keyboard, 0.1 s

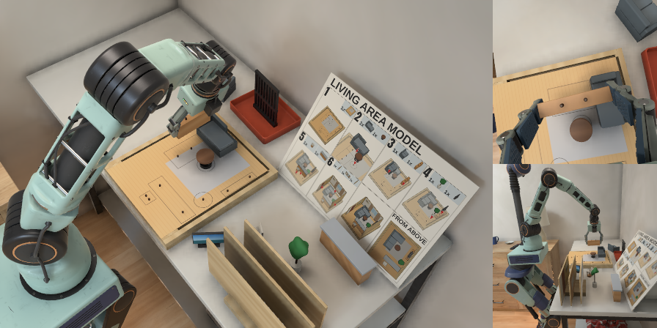R -124 1004 917, -24 93 29, 76 0 65, 99. Base. Camera 1143, 1 79 61, 100 -1 0

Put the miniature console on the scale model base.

> d18 f5 s18 e1 x10
